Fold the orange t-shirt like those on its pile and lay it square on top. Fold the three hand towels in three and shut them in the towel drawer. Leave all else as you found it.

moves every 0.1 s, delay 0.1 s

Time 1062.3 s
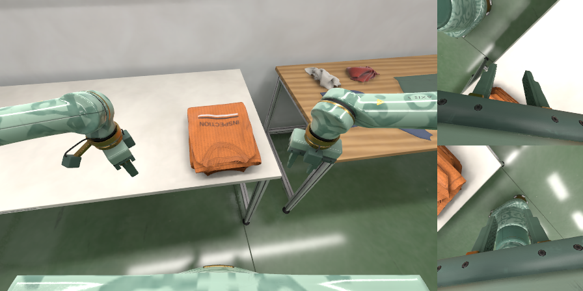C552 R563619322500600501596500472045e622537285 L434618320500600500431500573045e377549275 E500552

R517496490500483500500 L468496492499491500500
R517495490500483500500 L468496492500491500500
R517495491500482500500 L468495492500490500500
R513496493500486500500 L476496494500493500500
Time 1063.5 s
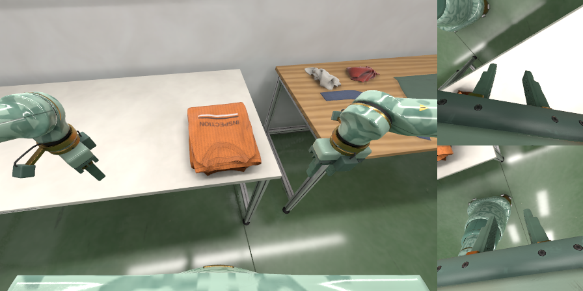C552 R573616316500600501600500507045e627535277 L415616315500600500419500559045e368546261 E500552

B501512501
B501515501
B501518501
B501520501
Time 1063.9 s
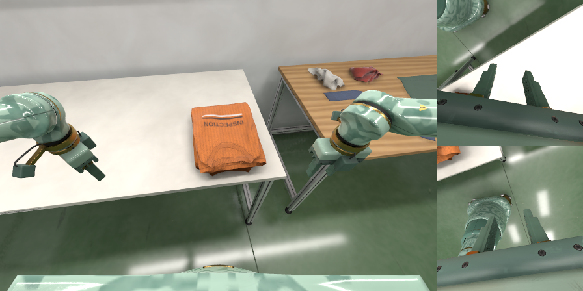C552 R573616316500600501600500507045e627535277 L415616315500600500419500559045e368546261 E500552

B501523501
B502527502
B502530502
B502532502
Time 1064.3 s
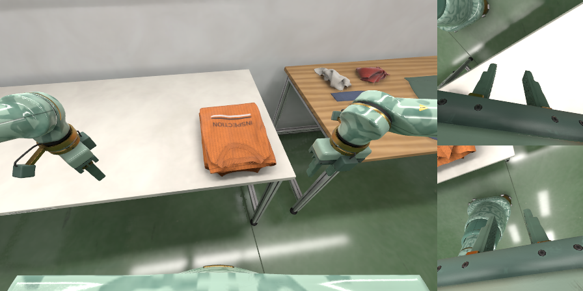C552 R573616316500600501600500507045e626535277 L415616315500600500419500559045e367546261 E500552

B502535502
B503537502
B503540502
B503542503
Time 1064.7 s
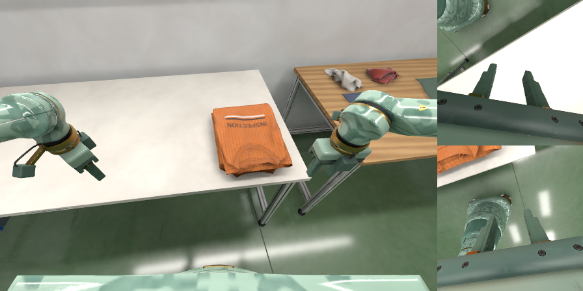C552 R573616316500600501600500507045e626535277 L415616315500600500419500559045e367546261 E500552

B503544503
B503546503
B503548503
B503551503
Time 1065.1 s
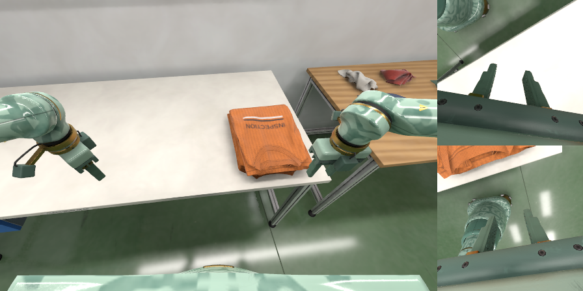C552 R573616316500600501600500507045e625535277 L415616315500600500419500559045e366546261 E500552

B503553503
B503554503
B504556503
B504558504
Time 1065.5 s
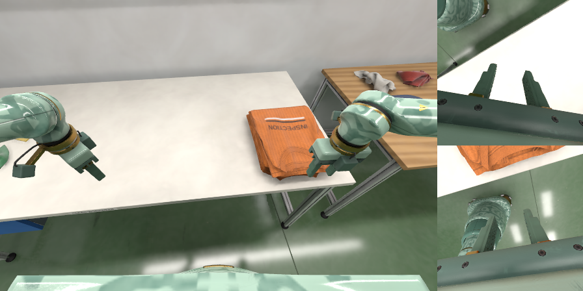C552 R573616316500600501600500507045e625535277 L415616315500600500419500559045e366546261 E500552

B504558504
B504559504
B504562503
B504562503
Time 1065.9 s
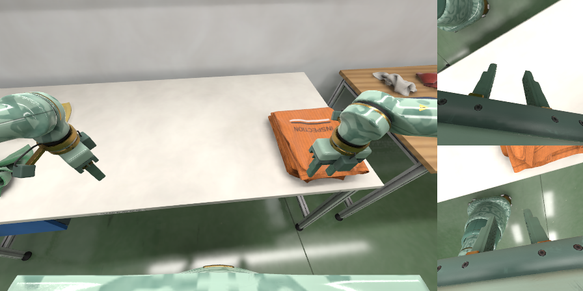C552 R573616316500600501600500507045e625535277 L415616315500600500419500559045e366546261 E500552

B504563504
B504563504
B504564504
B504565504
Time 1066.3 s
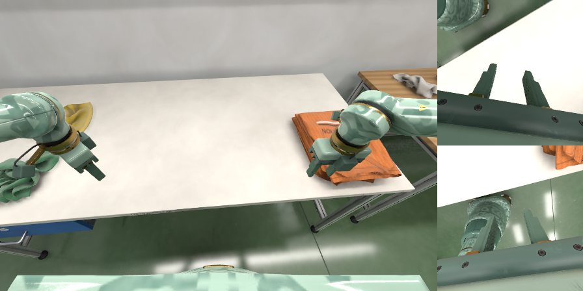C552 R573616316500600501600500507045e624535277 L415616315500600500419500559045e366546261 E500552

B504564504
B504565504
B504564504
B504564504
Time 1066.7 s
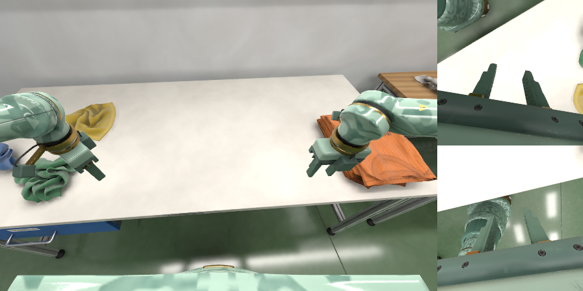C552 R573616316500600501600500507045e625535277 L415616315500600500419500559045e366546261 E500552

B504563504
B504563504
B504563504
B504563504
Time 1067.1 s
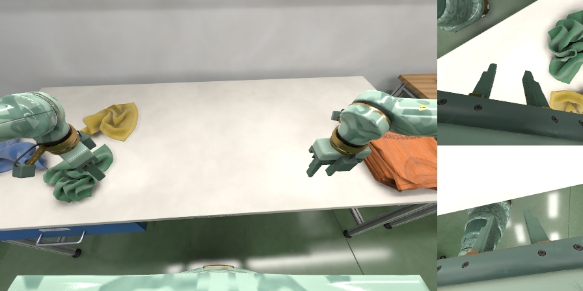C552 R573616316500600501600500507045e625535277 L415616315500600500419500559045e366546261 E500552

B504561503
B504559503
B504558504
B503558504
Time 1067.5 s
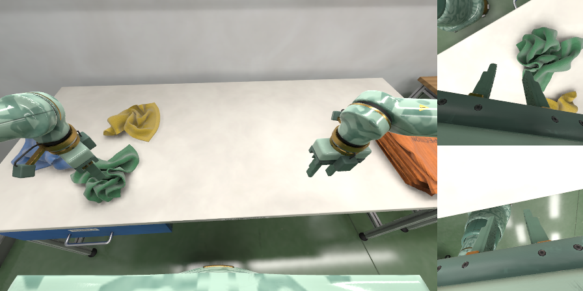C552 R573616316500600501600500507045e625535277 L415616315500600500419500559045e366546261 E500552

B503555503
B504554503
B504551503
B503550503
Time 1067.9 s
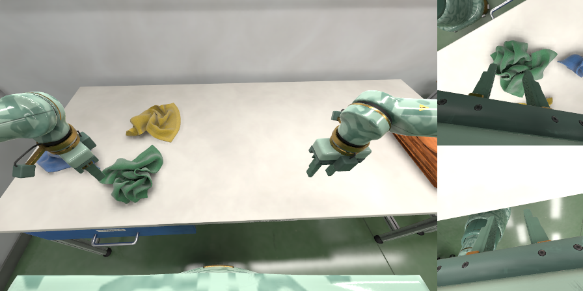C552 R573616316500600501600500507045e626535277 L415616315500600500419500559045e367546261 E500552

B503549503
B503545503
B503543503
B502541503
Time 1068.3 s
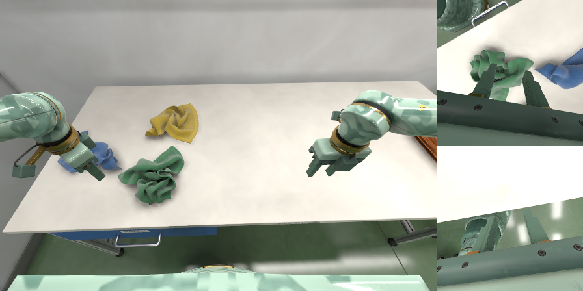C552 R573616316500600501600500507045e626535277 L416616315500600500419500559045e367546261 E500552

B502539502
B502537502
B502534502
B502531502
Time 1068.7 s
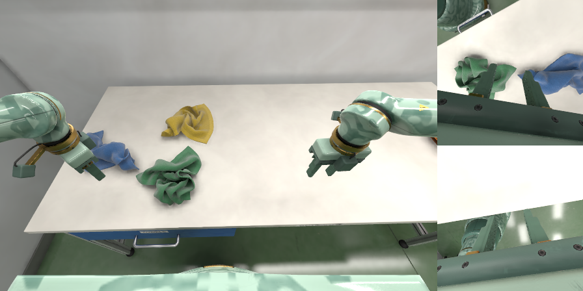C552 R573616316500600501600500507045e627535277 L415616315500600500419500559045e368546261 E500552

B502528502
B502526501
B502522501
B502519501
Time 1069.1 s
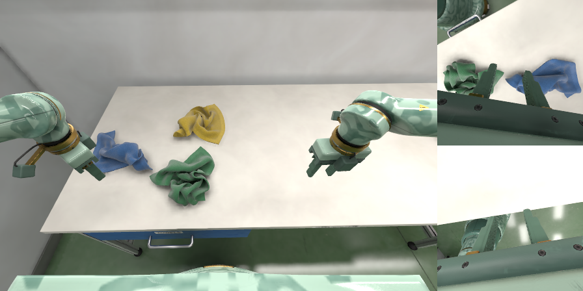C552 R573616316500600501600500507045e627535277 L415616315500600500419500559045e369546261 E500552

B501517501
B501514501
B501511501
B500508501
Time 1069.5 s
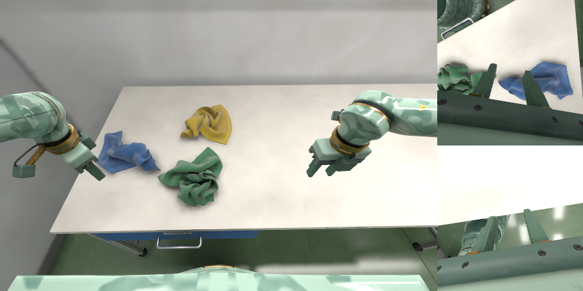C552 R573616316500600501600500507045e628535277 L415616315500600500419500559045e369546261 E500552

hold
hold
hold
hold
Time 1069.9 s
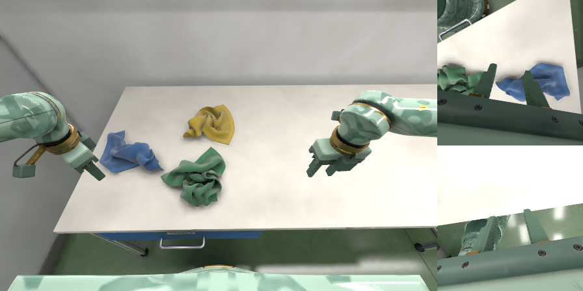C552 R573616316500600501600500507045e628535277 L415616315500600500419500559045e369546261 E500552

hold
hold
hold
hold
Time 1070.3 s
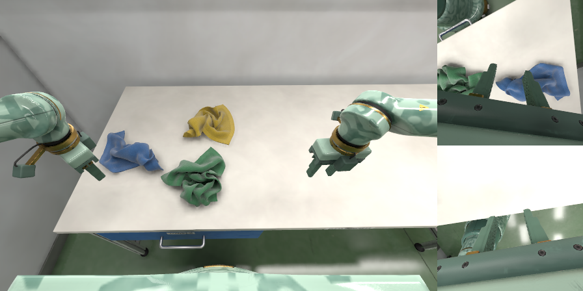C552 R573616316500600501600500507045e628535277 L415616315500600500419500559045e369546261 E500552

R500503500e501508499 L500503500e500505500
R500510500e503522498 L500510500e500515500
R500518499e504534497 L500518500e499525500
R500524500e504539498 L500524500e499530500
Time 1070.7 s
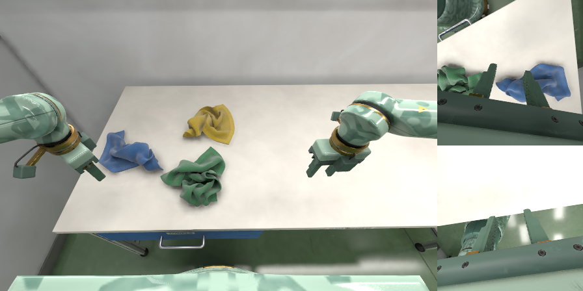C552 R573617316500600500600500507045e629541276 L415616314500600500419500559045e369549260 E500552

R500529500e503542499 L500528500e499532500
R500527500e503539499 L500527500500500500500e499530500
R500523500500500500500e503534499 L500523500e499527501
R500522500e502533499 L500522499e499526500
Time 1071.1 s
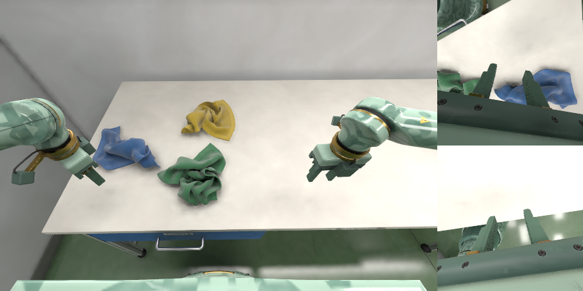C552 R573618313500600500600500507045e631547272 L415618311500600500419500559045e369552258 E500552

R500519499e502530499 L500519500e499523500
R500516499e503529498 L500516499e498522500
R500509500e503525498 L500509500e498518499
Re502515498 L499503499e499510499
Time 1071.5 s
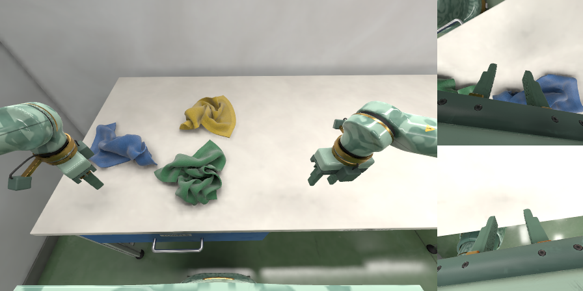C552 R573617310500600500600500507045e632550269 L416617308500600500419500559045e368552255 E500552

hold
hold
hold
hold
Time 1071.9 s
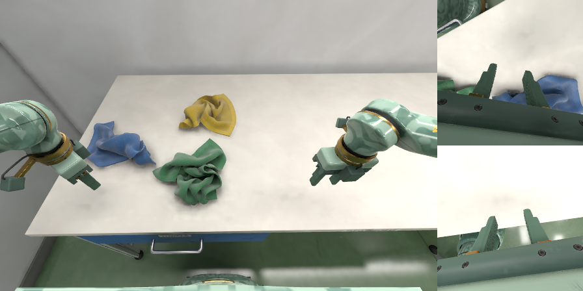C552 R573616309500600500600500507045e632550268 L415616308500600500419500559045e368551254 E500552

B501504500
B504515500
B507529499
L497502501 B510541499
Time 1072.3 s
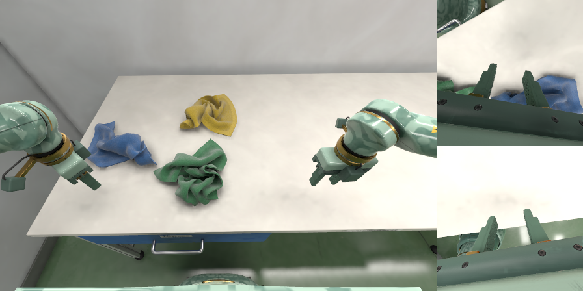C552 R573616310499600501600501507045e628550269 L415615308499600500419499559045e365552255 E500552

B511545499
B510542499
B507530500
B503515500
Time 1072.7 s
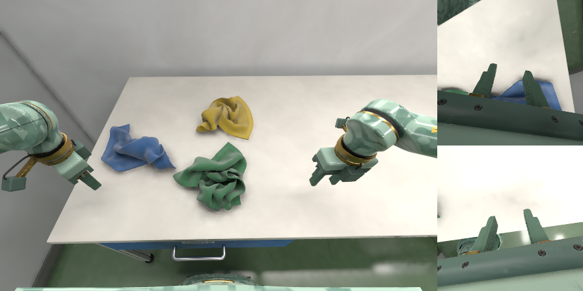C552 R574616309500600500600500507045e632550268 L416616308500600500419500559045e368552254 E500552

hold
hold
hold
hold
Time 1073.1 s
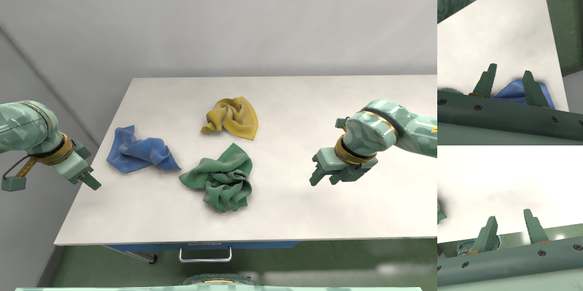C552 R573616309500600500600500507045e631550268 L415616308500600500419500559045e368552254 E500552

hold
hold
hold
hold
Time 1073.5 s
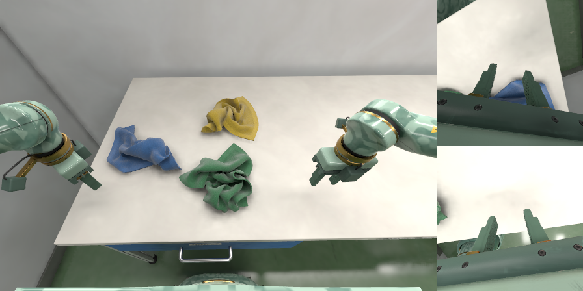C552 R573616309500600500600500507045e632550268 L415616308500600500419500559045e368552254 E500552

hold
R492500506500503500491 L508501502500501500491
R484501513500506500500 L517501505500502500500
R477503519500508500500 L523503508500503500500
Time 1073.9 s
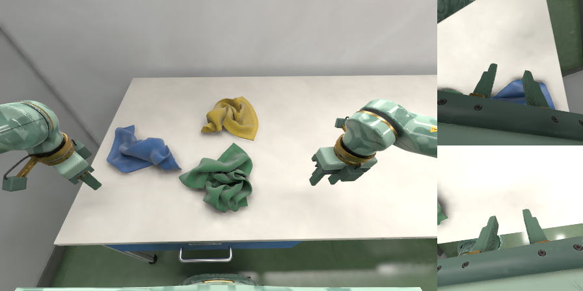C552 R571616311500600500600500504036e629551272 L418616309500600500420500559036e369553257 E500552

R474503522500510500500 L527503509500504500500
R471503524500511500500 L530503509500505500500
R469503526500511500500 L533503509500505500500
R466503528500512500500 L535504511501505500500
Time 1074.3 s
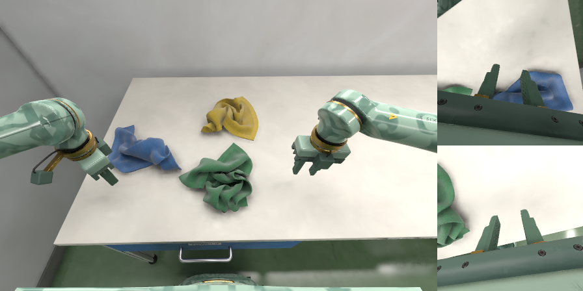C552 R560618321500600500599500489036e619555285 L429617312500600499423500564036e376559268 E500552

R465503530501513500500 L537504511501505499500
R463503531501514500500 L538505511500505499500
R463503531501514500500 L538504512500505500500
R464503530501513500500 L537504512501506500500
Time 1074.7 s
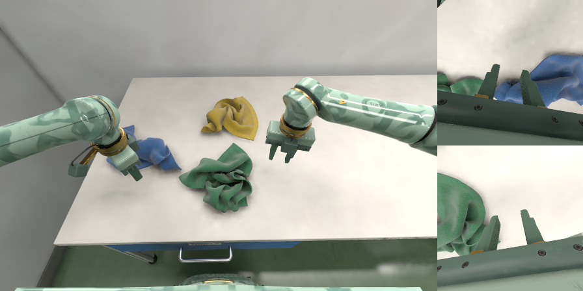C552 R544619334500600500595500470036e603559297 L445620317500600499428500570036e386564280 E500552

R465503529501513500500 L537504511501506499500
R466503529501513500500 L536504510500505499500
R467503528501512500500 L534503510500505500500
R470503526501511500500 L531503509501504500500
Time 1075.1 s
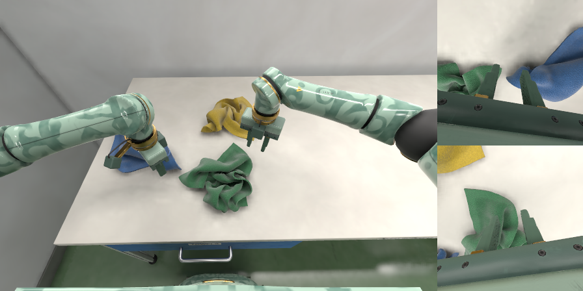C552 R530621346501600499588499452036e585561304 L461622323500600500434500575036e398567290 E500552

R473502523501510501500 L529503508501504500500
R476501520501509501500 L525502507500504499500
R481501516501507500500 L520501506500503499500
R489500510501504500500 L512501503
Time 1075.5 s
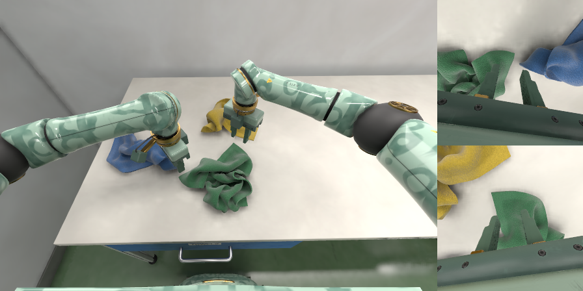C552 R518622355500600499580499440036e570561307 L472623326500600500439500579036e408568295 E500552

hold
hold
hold
R500500500
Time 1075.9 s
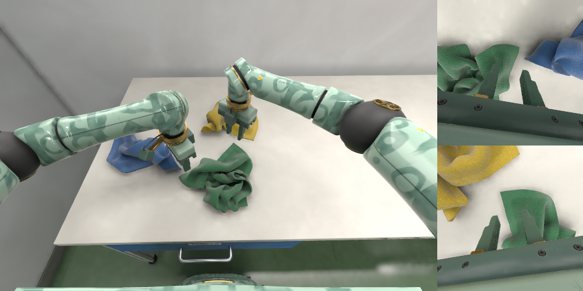C552 R517622357500600500579500439036e569561307 L474623327500600500439500580036e409569296 E500552

hold
L500499500
hold
L500500500
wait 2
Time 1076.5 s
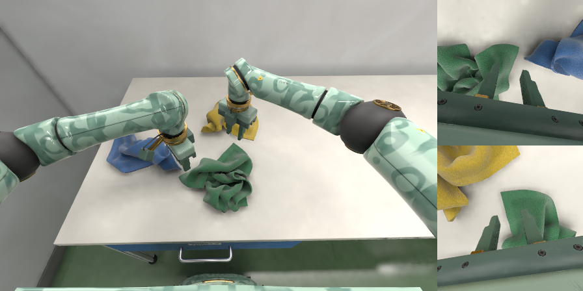C552 R517622357500600500579500439036e569561307 L474623327500600500439500579036e409569296 E500552

hold
R501507501 L499507500
R501516502 L499515500
R501523503 L498522500e502517493
R501524503 L498524500
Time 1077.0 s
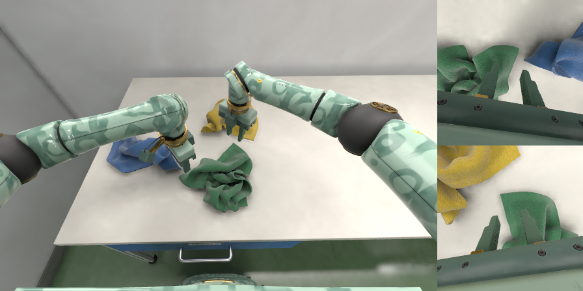C552 R517627358500600500579500439036e567563306 L474628327500600500439500580036e409572294 E500552

R502523503 L498523499
R502519502 L499518499
R501511501 L500511499
hold
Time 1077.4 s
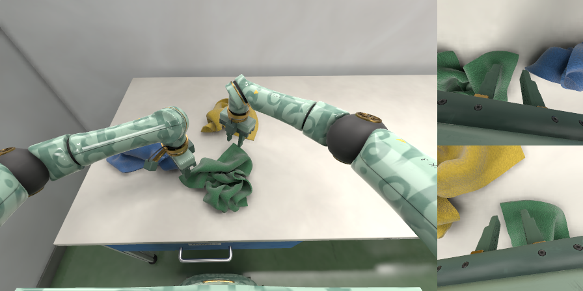C552 R518636359500600500579500439036e564567305 L473637327500600500439500580036e410577292 E500552

hold
hold
hold
R500503500 L500503500
R500507500 L500507500
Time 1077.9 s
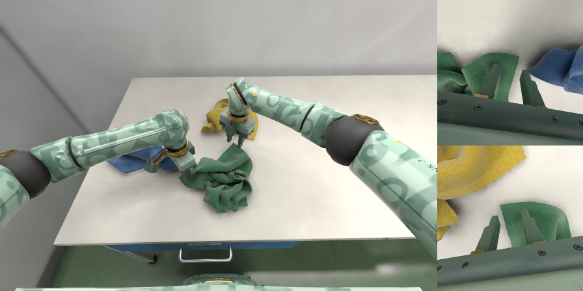C552 R518637359500600500579500439036e564567305 L473637327500600500439500580036e410577292 E500552

R499510499 L500511500
R500511500 L500512500
R500511500 L500510499
R500509499 L500508499
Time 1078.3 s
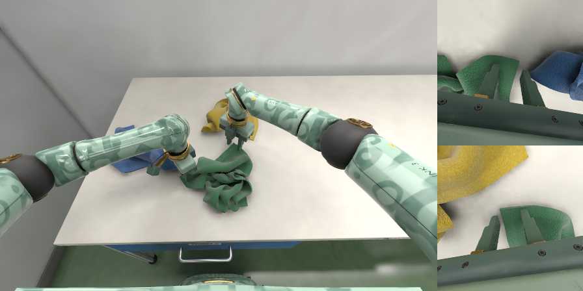C552 R518641359500600500579500439036e562570304 L473642327500600500439500580036e411580291 E500552

L500506499
R500502500
hold
hold
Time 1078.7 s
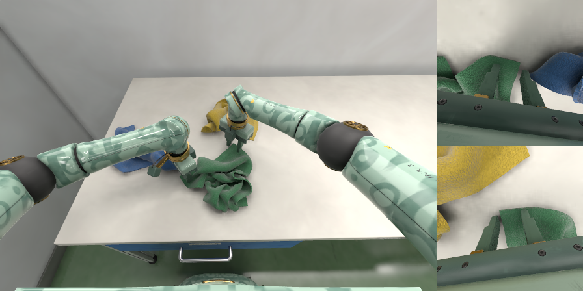C552 R518642359500600500579500439036e561570304 L473642327501600500439501580035e411580291 E500552

L499503500
L499501500
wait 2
R500501500500500500497 L500502499500500501497
hold
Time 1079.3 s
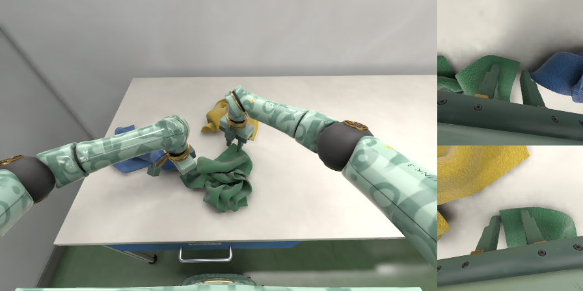C552 R518642359500600500579500439036e561570304 L473642327501600500439501580036e411580291 E500552

R500501500500500500497 L499502500500500501497
hold
R500501500501500501497 L499502500501500501497
hold
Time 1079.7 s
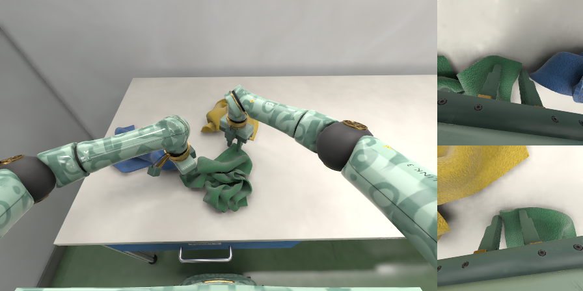C552 R518642359501600500579499439028e561570304 L473642327501600500439501580028e411580291 E500552

R500502500500500500497 L499502500500500500497
hold
R500501500500500500497 L498502500500500501497
hold
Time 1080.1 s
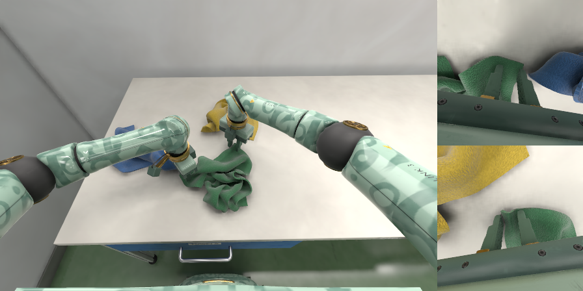C552 R518642359501600500579499439022e561570304 L473642327501600500440501580022e411580291 E500552

R500502500500500500497 L499502500500500501497
hold
R500501500500500501497 L499502500500500500497
hold
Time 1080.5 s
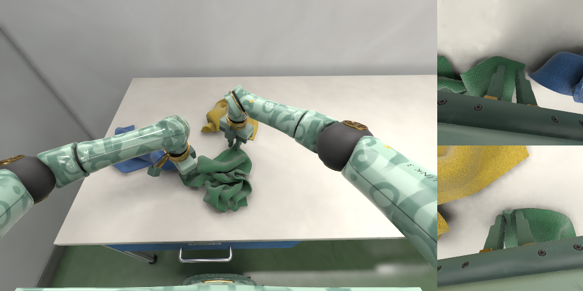C552 R518642359501600500579499439017e561570304 L473642327501600500440501580017e411580291 E500552

R500502500500500500497 L499502500501500501497
hold
R500501501500500500497 L498502501500500501497
hold
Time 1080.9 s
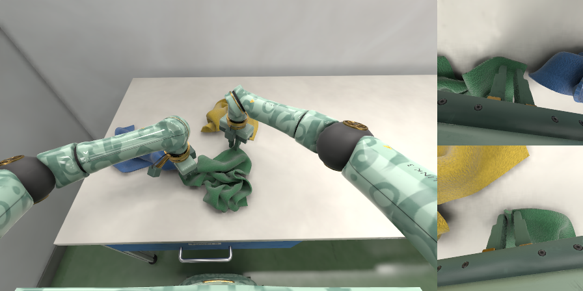C552 R518642359501600500579499439011e561570304 L473642327501600500440500580011e411580291 E500552

R500501500501501500497 L499502500500500501497
hold
R500502500500500500497 L499502500500500500497
hold
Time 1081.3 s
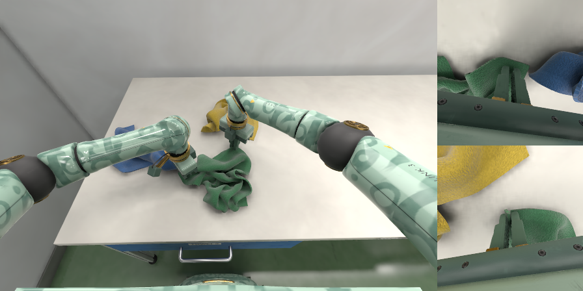C552 R518642359500600500579500438005e561570304 L473642327500600500440500580000e411580291 E500552

hold
hold
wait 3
L497502496
L496502492
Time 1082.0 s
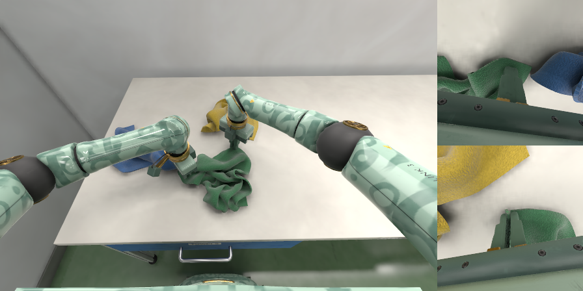C552 R518642359500600500579499439005e561570304 L473642327501600500440500580000e410580290 E500552

L496503490
L496503490
L495503490
L495503490
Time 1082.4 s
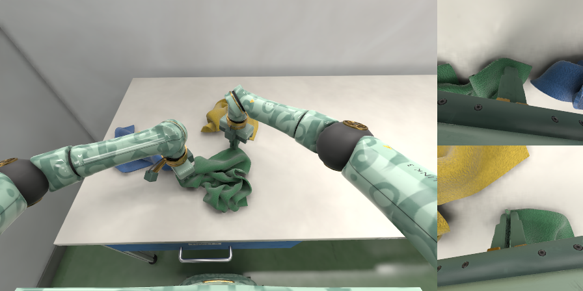C552 R518642359500600500579499439005e561570304 L472642323501600501440500580000e408580289 E500552

L496503490
L496503490
L497503493
hold
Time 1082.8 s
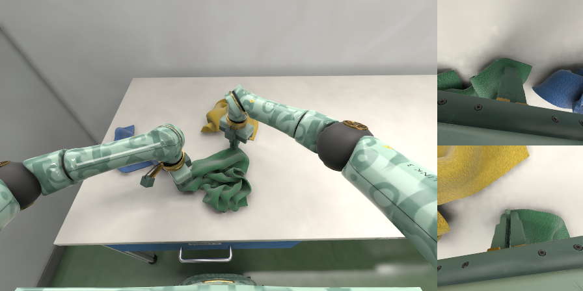C552 R518642359501600500579499439005e561570304 L471642320501600501440500580000e406580287 E500552

hold
L498498500499500501534
L497494501
L496491501
L497488502
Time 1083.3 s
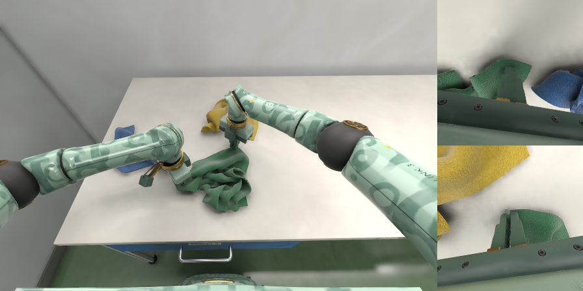C552 R518642359501600500579499439005e561570304 L470641320500600500440500580000e405579288 E500552

L497487503
L498489502
L499493501
L500497500
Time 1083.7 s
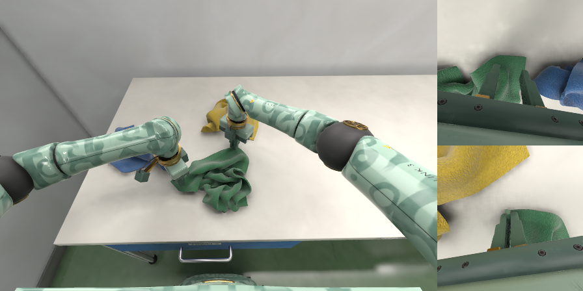C552 R518642359501600500579499439005e561570304 L469636321500600500439500580034e404576289 E500552

hold
hold
L497502502497496498500
L494505503494493495500
